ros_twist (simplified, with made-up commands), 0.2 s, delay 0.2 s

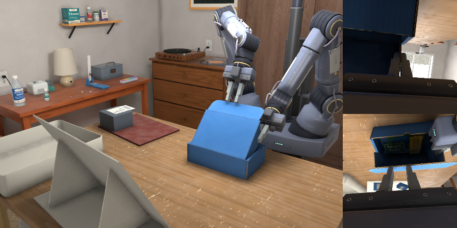R 445 -35 220, 48 2 -88, -5 100 0, 26. L 494 100 112, 91 6 -41, -7 100 -3, 2. Base. Camera 1479 532 570, -72 -61 -33, -64 77 -1

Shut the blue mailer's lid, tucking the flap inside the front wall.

right_twist: {linear: {x: -0.007, y: 0.001, z: -0.009}, angular: {x: 0.03, y: -0.22, z: 0.00}}
right_gripper: {position: 0.026}
left_twist: {linear: {x: 0.000, y: 0.000, z: 0.001}, angular: {x: 0.00, y: 0.00, z: 0.00}}
left_gripper: {position: 0.000}
cmd_vel: {linear: {x: 0.000, y: 0.000}, angular: {z: 0.00}}
